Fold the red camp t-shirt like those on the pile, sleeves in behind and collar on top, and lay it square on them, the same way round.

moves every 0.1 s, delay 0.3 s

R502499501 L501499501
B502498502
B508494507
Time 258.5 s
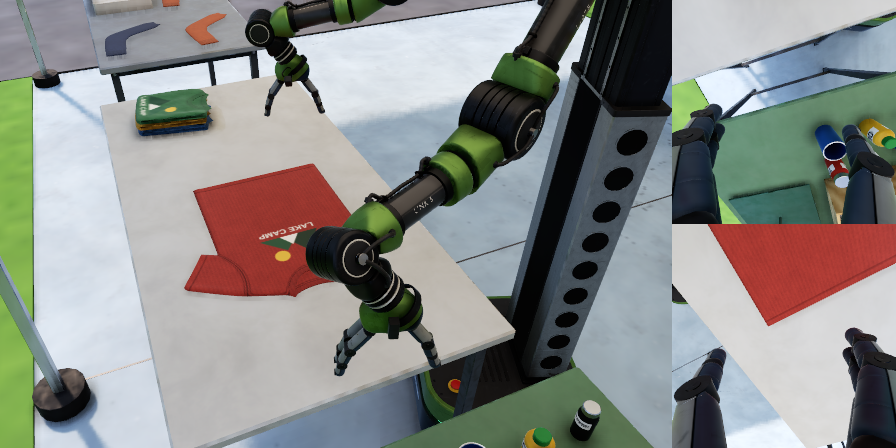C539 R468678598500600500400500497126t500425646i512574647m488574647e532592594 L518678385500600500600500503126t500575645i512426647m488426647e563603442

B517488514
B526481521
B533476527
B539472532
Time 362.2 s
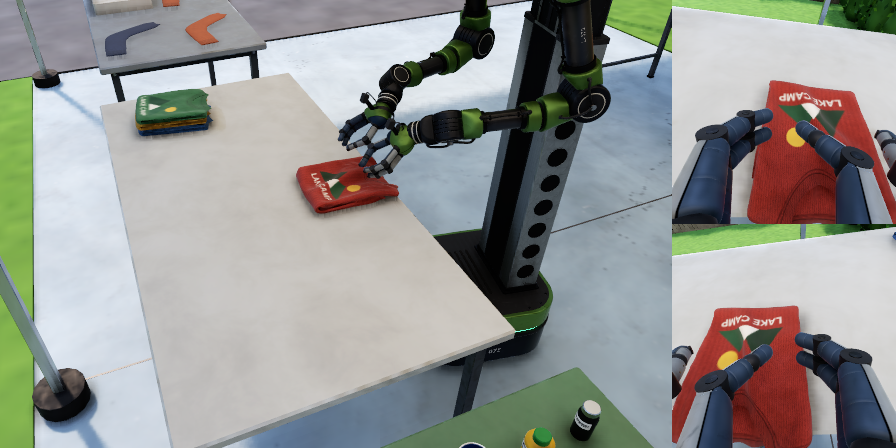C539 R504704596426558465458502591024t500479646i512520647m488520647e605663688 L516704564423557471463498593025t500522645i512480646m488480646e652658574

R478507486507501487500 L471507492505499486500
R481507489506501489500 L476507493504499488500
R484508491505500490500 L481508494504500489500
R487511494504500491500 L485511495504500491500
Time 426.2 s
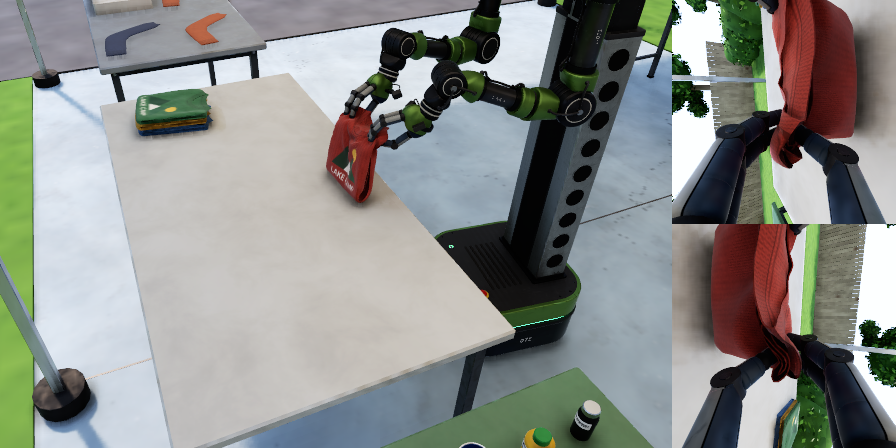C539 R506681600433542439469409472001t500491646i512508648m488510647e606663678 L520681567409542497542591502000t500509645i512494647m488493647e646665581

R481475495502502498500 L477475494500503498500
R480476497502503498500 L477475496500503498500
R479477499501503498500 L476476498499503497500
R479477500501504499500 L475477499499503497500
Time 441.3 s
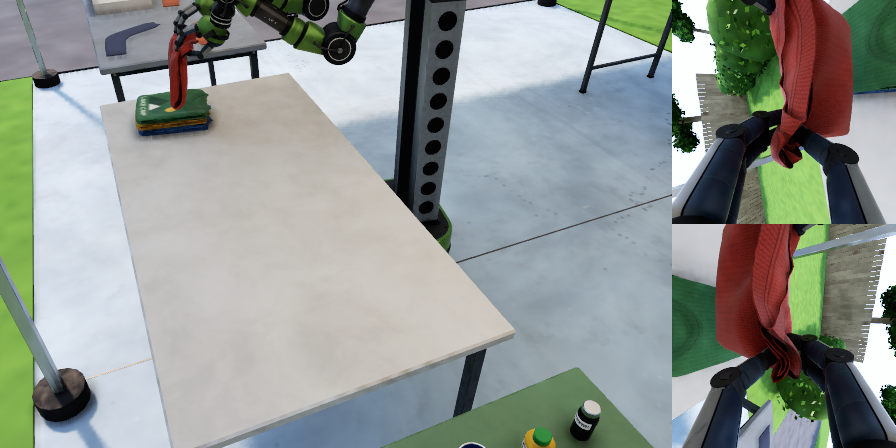C539 R375656684428551452458414472001t500491646i512508648m488510647e474651744 L383655649414550510550587494000t500509645i512494647m488493647e498654655

R471500507 L470500506
R469500508 L468500507
R469500508 L468501507
R470501508500501500500 L470501507500501500500
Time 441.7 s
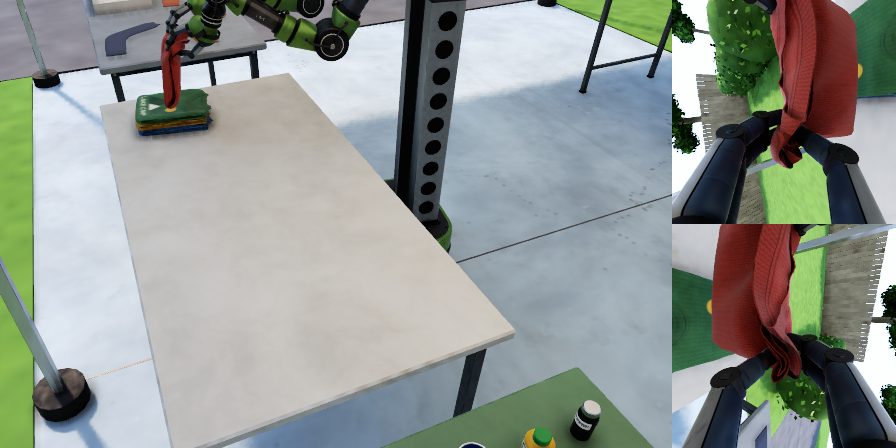C539 R367656685428551453458414472001t500491646i512508648m488510647e470649744 L375656650414550510550587494000t500509645i512494647m488493647e493651655

R471501507 L471501506
R473502507500501501500 L472501505
R474502507 L473502505
R476502506 L475503505
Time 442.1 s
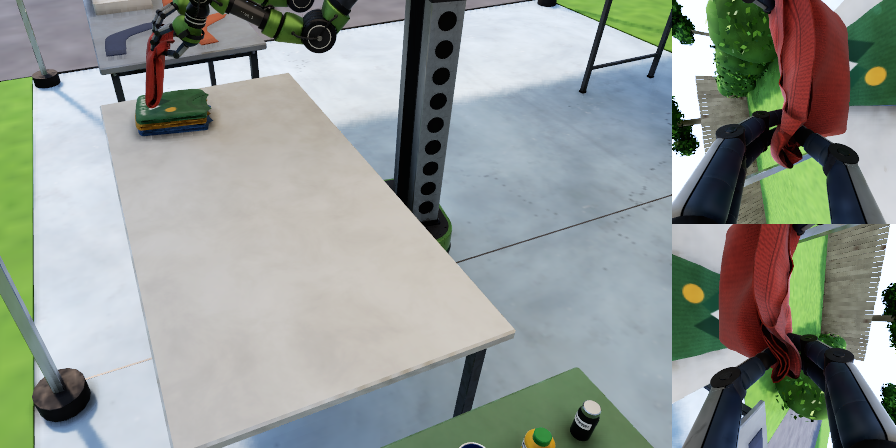C539 R356657688428551453457414473001t500491646i512508648m488510647e463644743 L363656653414550511550587494000t500509645i512494647m488493647e484645656

R477503506500501500500 L477503506
R477504506 L478504505500501500500
R478505505 L478505505
R479508505 L478508504
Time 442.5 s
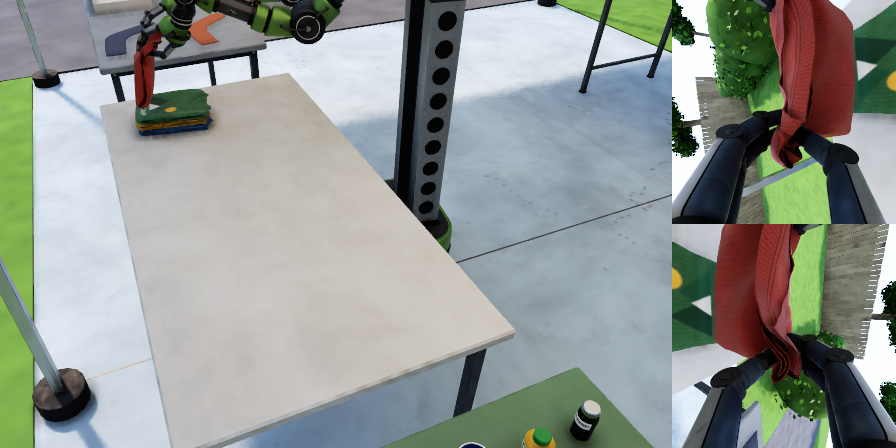C539 R346658690427550454458413473001t500491646i512508648m488510647e457639743 L353658654414550512550587494000t500509645i512494647m488493647e477638656

R480511505 L480511504
R485513504 L485514503
R491515503 L491515502
R496515501 L496516501
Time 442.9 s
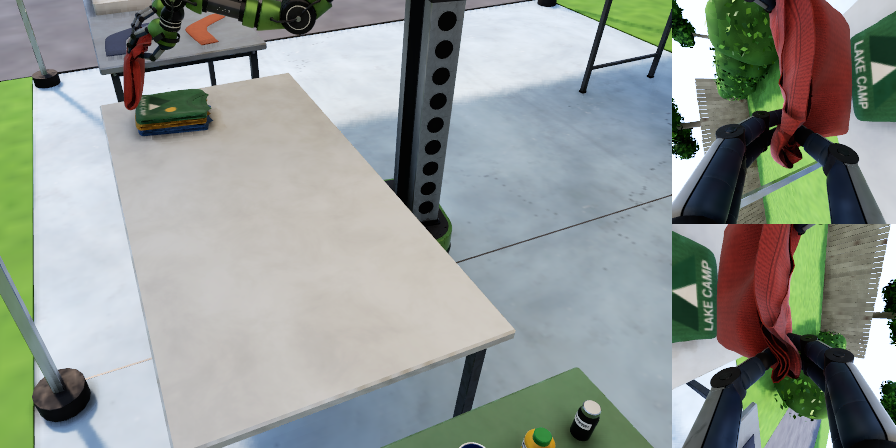C539 R336661692427550454458414473001t500491646i512508648m488510647e450632743 L344661656414550512550587493000t500509645i512494647m488493647e469629656

R500516500 L500515501
R501514500 L501514500
R501513500 L502512500
R501510500 L502510500
